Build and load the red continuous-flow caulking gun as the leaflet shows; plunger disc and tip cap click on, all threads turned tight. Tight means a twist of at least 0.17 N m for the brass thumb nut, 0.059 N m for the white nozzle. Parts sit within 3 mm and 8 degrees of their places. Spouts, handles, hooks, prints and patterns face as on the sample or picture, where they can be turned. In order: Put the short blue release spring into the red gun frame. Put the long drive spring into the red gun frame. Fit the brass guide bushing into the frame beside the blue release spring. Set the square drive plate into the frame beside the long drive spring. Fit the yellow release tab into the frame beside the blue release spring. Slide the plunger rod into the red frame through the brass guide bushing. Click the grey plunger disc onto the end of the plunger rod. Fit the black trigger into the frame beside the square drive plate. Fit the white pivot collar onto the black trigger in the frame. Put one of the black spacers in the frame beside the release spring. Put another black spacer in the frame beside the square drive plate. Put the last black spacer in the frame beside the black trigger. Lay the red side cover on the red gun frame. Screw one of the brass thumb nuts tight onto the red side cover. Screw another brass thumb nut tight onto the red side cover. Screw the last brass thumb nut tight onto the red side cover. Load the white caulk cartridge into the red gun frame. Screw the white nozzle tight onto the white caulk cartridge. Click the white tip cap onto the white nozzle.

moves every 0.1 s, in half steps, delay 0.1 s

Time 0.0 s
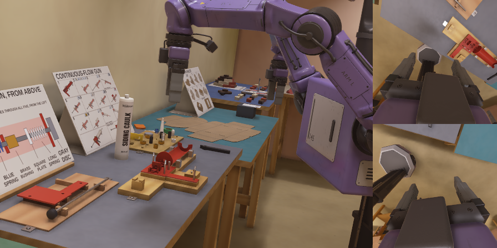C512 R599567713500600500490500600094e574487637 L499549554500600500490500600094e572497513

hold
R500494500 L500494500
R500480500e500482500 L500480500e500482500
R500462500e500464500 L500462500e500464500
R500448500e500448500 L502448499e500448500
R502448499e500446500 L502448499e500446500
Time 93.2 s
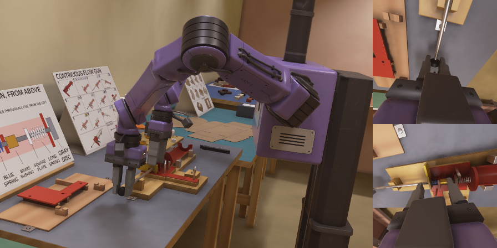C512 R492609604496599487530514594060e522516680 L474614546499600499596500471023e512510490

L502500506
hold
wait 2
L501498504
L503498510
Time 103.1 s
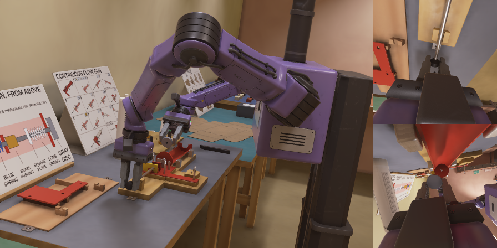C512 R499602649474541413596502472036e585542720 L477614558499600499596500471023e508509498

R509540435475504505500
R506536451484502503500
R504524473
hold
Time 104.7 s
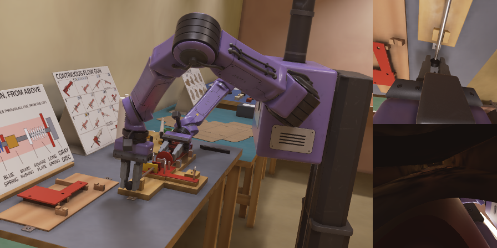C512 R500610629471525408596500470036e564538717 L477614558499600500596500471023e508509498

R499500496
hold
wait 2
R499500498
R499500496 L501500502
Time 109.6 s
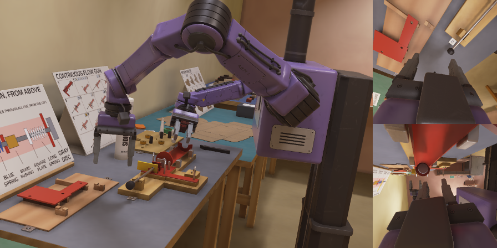C512 R513599653499545411598516507033e591549719 L464597554500600499599500515077e512501499

R541504578529460513500 L443502482500456500500
R542502579529460513500 L443504482501456502500e484516516
R542504579527458514500 L446506482501456502500e484518516
R544504581526458512500 L446508482501456502500e484520516
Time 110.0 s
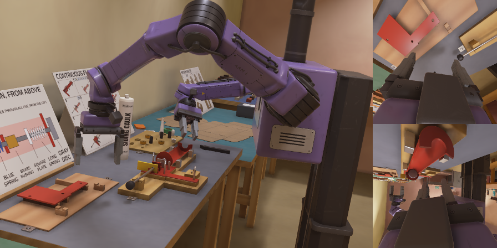C512 R520600666513560421593521531033e594550718 L454597551500600500591500541094e510502503

R542506579526458512500 L448510481500456500500
R542506579527460514500 L446510482500456500500
R542506579527460514500 L446512482500456500500
R542508579527460514500 L446514482498458501500
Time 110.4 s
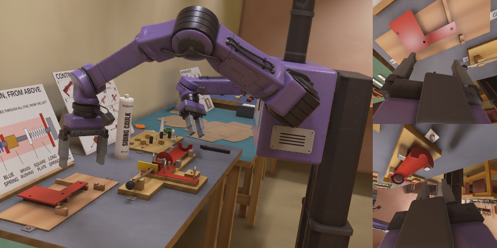C512 R527601679525572436581521555033e596551717 L445599548500600500578500563094e507506506

R544510578526458512500 L449516482498458501500
R542512579527458511500 L449518482498458501500
R542514579527458511500 L450520484501456502500
R541514578527460514500 L453524484501458502500
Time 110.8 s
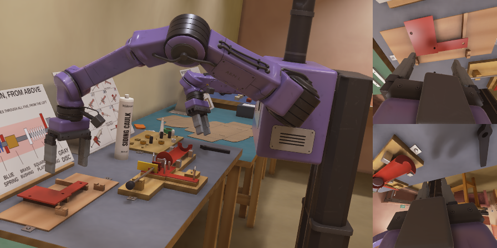C512 R534602692531583454564517575033e601553716 L436601545500600499559500581094e503511511

R541518575527460514500 L455530483501460502500
R540520573526462512500e540514482 L459534485500464500500
R539528572525462511500e539514481 L467534488500472500500
R535536567522466511500e537516479 L476528494500482500500
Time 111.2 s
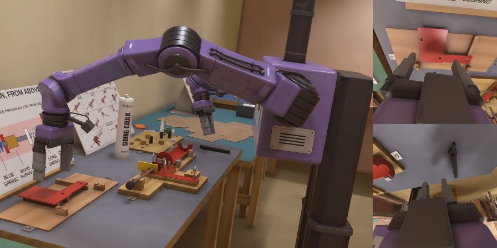C512 R541605705532592475544509589033e607557713 L428606542500600500538500593094e500518516

R528538552516476507500e532518482 L488518495
R521532537511486504500e523514486 L496508498500496503500
R511520519
R505508509503496500500
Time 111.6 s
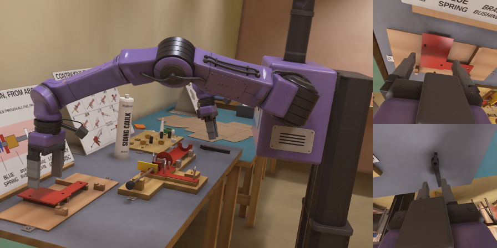C512 R546611715530595490530501596033e613559710 L425610541501600500530500595094e498523518

R501502502 L500500500500500500500
hold
hold
hold
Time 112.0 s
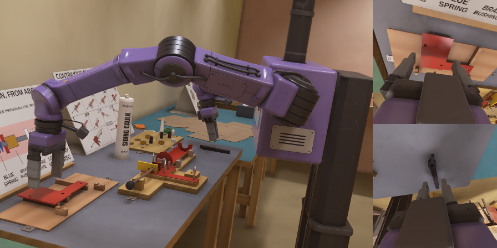C512 R546612716530595492528500596033e613560710 L425610541500600500530500596094e498522518

R500508500
R500516500
R500532500500502500500
R500542500
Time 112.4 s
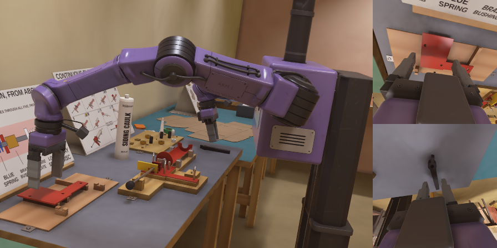C512 R546614716530595492528500596033e613560710 L425610541500600500530500596094e498522518

R500544500
R500538500
R501526502
R500514500e499516493
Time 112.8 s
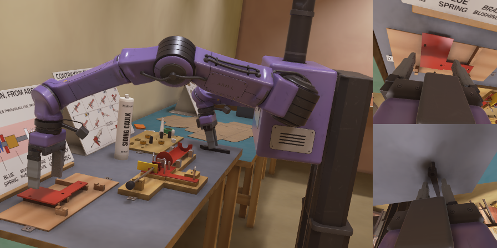C512 R546621716530595491529500596033e613563709 L425610541500600500530500596094e498522518

R500506500e501512494
hold
hold
R500500500500500500478
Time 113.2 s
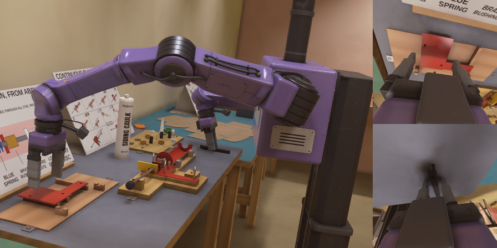C512 R546622716530595491529500596033e613565708 L425610541500600500530500596094e498522518

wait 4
R500498500500500500496
hold
hold
hold
R500492500500500500504
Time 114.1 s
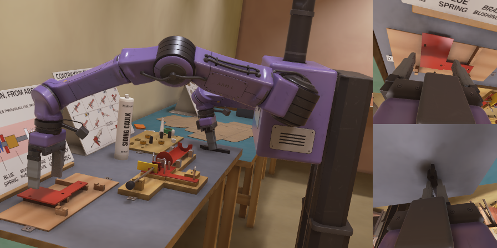C512 R546622716530595491529500596014e613565708 L425610541500600500530500596094e498522518

R500480497
R495458488
R491440474500498500500
R483428452500496500500
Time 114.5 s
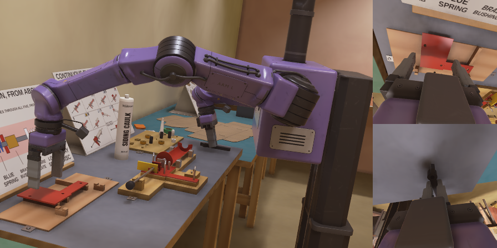C512 R546618715530595491529500596014e613563709 L425610541500600500530500596094e498522518

R477426428500494500500
R470432408499492498500e465458527
R466440396499492498500
R462448389499490498500
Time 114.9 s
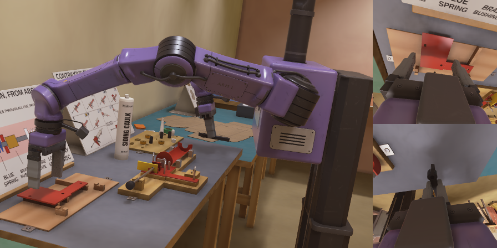C512 R542606703530595493525499597014e610555713 L425610541500600500530500596094e498522518

R460454383497490500500
R459462378498490501500
R459466375498492501500
R461472374498492501500
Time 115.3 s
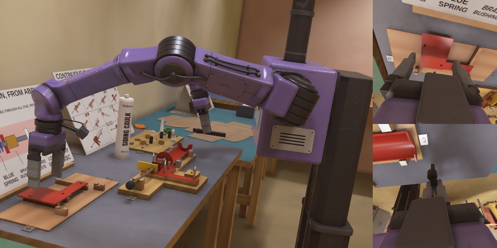C512 R535598683530595495519499598014e598547718 L425610541500600500530500596094e498522518

R459474375497492500500
R459478375497492500500
R458482374498492501500
R458488374498492501500
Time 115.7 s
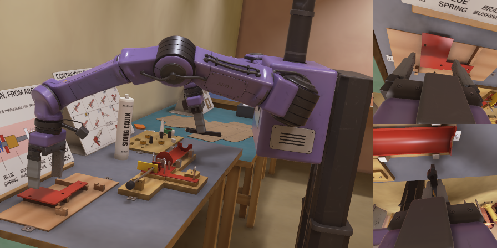C512 R528594662531595496514499599014e577534720 L425610541500600500530500596094e498522518

R458492374498492501500
R455496374498490501500e364446431
R455504371498490501500e368462420
R455512371497490503500e376478410
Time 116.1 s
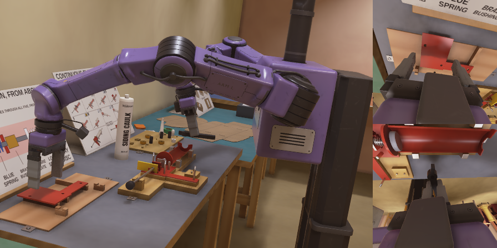C512 R521593641531595499508499600014e552521711 L425610541500600500530500596094e498522518

R456524372497492503500e384492401
R460542383497492503500e399510407
R464556397498494501500 L500500500
R473558426
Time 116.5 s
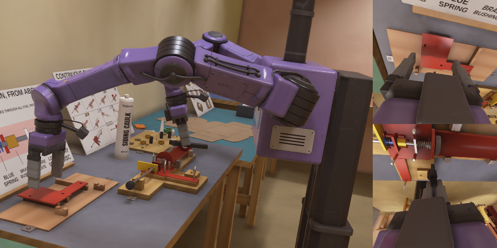C512 R514597620531595500503499600014e532519695 L425610541500600500530500596094e498522518

R481550456498498501500
R489532481
hold
hold
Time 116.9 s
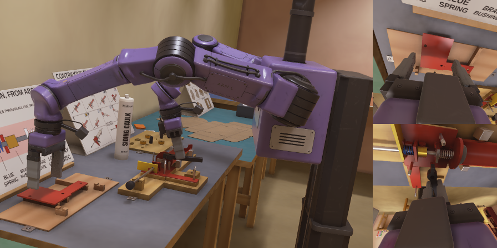C512 R511605612532595500501500600014e523523685 L425610541500600500530500596094e498522518

hold
hold
hold
R500502500
R500504500
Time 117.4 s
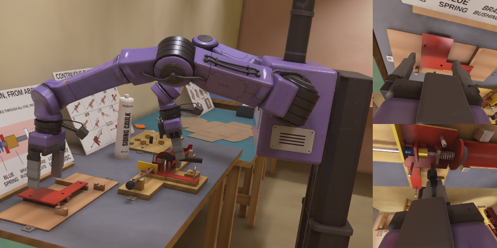C512 R511605612531595500501500600014e523523685 L425610541500600500530500596094e498522518

R500506500
R500508500500502500500
R501510502
R501510502
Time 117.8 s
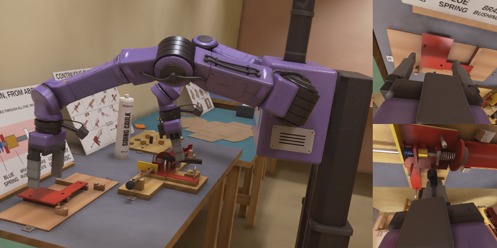C512 R511607612531595499502500600014e523523685 L425610541500600500530500596094e498522518

R501508502
R500506500
hold
hold
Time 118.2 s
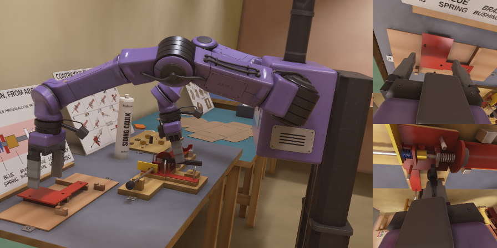C512 R511608612531595499502500600014e522524685 L425610541500600500530500596094e498522518

hold
R500508500e498512501
R500516500
R500526500
R500530500
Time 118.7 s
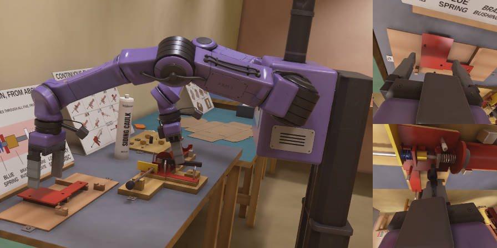C512 R511609612531595499502500600014e522525685 L425610541500600500530500596094e498522518

R500524500
R500516500
R500508500
hold
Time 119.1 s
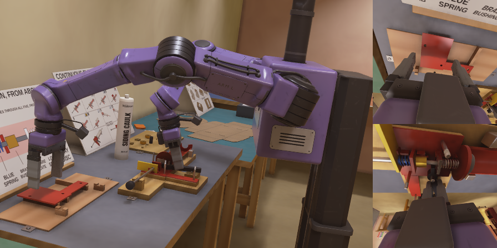C512 R511613612531595499502500600014e521528684 L425610541500600500530500596094e498522518

hold
hold
R500500500500500500510
R500500500500500500507
hold
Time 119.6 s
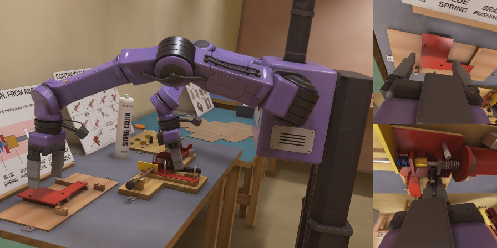C512 R511614612531595499502500600022e521528684 L425610541500600500530500596094e498522518

hold
R500498500
R500490500
R500478500
R499456506e511480514
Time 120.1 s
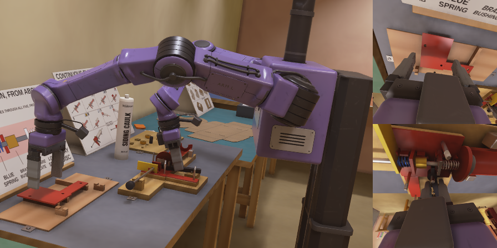C512 R511614612531595499502500600021e521528684 L425610541500600500530500596094e498522518

R500436513e519468520
R498422533500502503500e536460540
R498420554499504506500e551456552
R497428578501506507500e566464567
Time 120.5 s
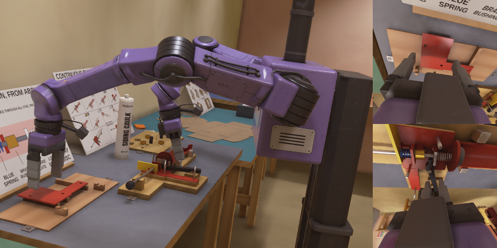C512 R511604614531595499502500600021e524523687 L425610541500600500530500596094e498523518

R497442596502508509500e577476574
R495458613504508507500e588492581
R494470622502508509511e595506580
R494482627502508509500e598520574
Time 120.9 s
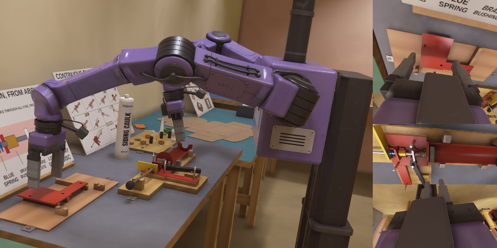C512 R510593629525597498507500600021e537518700 L425610541500600500530500596094e498522518

R494490630503510510500e600530568
R494496630505510509500
R494500630505510509500
R495506629502508509500
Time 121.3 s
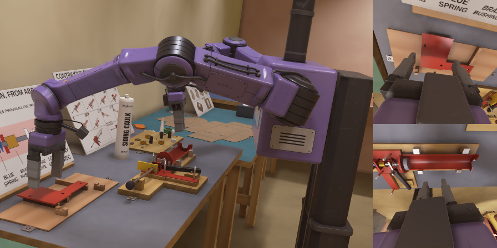C512 R509591651520598498512500599032e555522712 L425610541500600500530500596094e498522518

R495510629503508510500
R495516629503508510500
R494518630505510509500
R494522630505510509500
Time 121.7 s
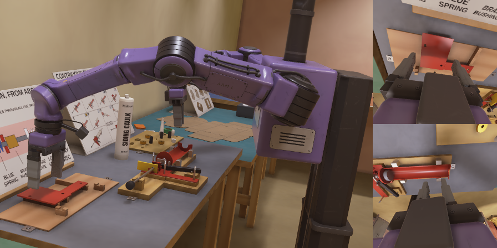C512 R508592672513599497517500598032e571530718 L425610541500600500530500596094e498522518

R492524629505510509500
R494530627503508510500
R495534626503508510500
R496538623503508510500
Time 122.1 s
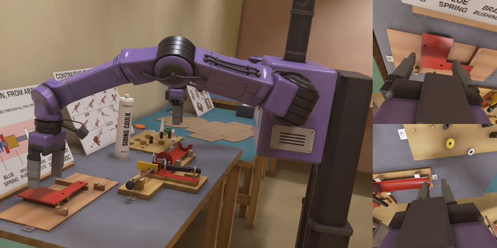C512 R507595694508600498523500597032e582537720 L425610541500600500530500596094e498522518

R496544618505510509500
R496552608504508507500
R495558595502506506500
R496554571502504506500
